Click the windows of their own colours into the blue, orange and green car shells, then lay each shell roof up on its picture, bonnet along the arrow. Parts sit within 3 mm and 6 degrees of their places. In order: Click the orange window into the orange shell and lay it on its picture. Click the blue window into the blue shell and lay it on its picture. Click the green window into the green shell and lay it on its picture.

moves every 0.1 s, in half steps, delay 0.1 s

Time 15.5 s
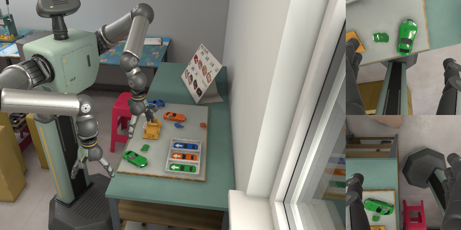C534 R425706456496600501400496503126t500426645i523572647m500572647r477572647e363608434 L467690514500600500455500410126t500574645i523428647m500428647r477397629e468584583

R545506545498486502500t500510500i500490500m500490500r500490500 L533510535500454500500t500490500i500510500m500510500
R568510564498480500500t500508499i500490499m500490499r500490499 L549516549500436500500t500491500i500510500m500510500
R584514580500474498500t500507499i500490499m500490499r500490499e609492539 L558520558500420500500t500493500i500510500m500510500
R590516589500472500500t500506500i500496500m500496500r500496500 L562522562500412500500t500494500i500509500m500509500
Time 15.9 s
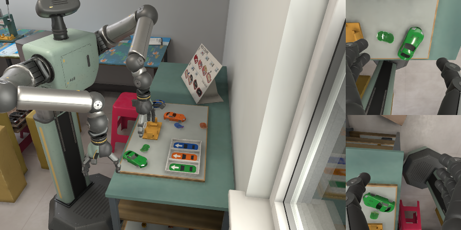C534 R435708465496600499400496493104t500438646i523559647m500559647r477559647e377607438 L474693520500600500486500401104t500562646i523441647m500441647r477397629e474587589

R590516587500474500500t500507500i500496500m500496500r500496500 L560522562500412500500t500494500i500504500m500504500
R590516587500474498500t500501500 L560522564502410502500t500493499i500503500m500503500
R588514586500472498500t500508501i500491500m500491500r500491500 L562520562502410502500t500498500i500505500m500505500r500501501
R590516589500472500500t500499500i500498500m500498500r500498500e598510585 L562520562500410500500t500503500i500500499m500500499r500501500e526534555
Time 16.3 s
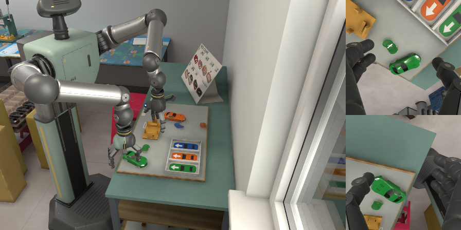C534 R455712483496600499404495473091t500444645i523553646m500553646r477553646e401607450 L488698534499600500552500414090t500555646i523448647m500448647r477397629e482594602

R590516587500472500500t500502499e591512593 L562522562500410498500t500501500i500501500m500501500r500501500e521530553
R588516584500472498500t500502499e581518594 L562522562500410500500t500496499i500499500m500499500r500499499e519532551
R588516584500474498500 L562522562500410500500t500486500i500510500m500510500r500501502e517534550
R574514572500478498500i500501500m500501500r500501500 L560522560500412500500t500499499i500501500m500501500r500499500e513532546
